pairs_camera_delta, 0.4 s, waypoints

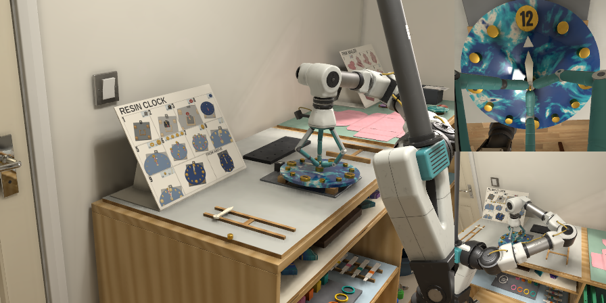R 281 64 1615, 0 95 30, 92 -12 36, 9, tips 0 -10 166, 11 6 167, -10 6 167. Base. Camera 1418, 0 -95 -30

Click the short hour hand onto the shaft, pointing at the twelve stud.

position x=+0 y=-2 z=-1 rotation rx=+0.0 ry=+0.0 rz=+0.1 grip=+5 thumb thumb_x=+0 thumb_y=-3 thumb_z=+0 index index_x=+3 index_y=+2 index_z=+0 middle middle_x=-2 middle_y=+2 middle_z=+1 | base forward=+0 left=+0 turn_left=+0.0
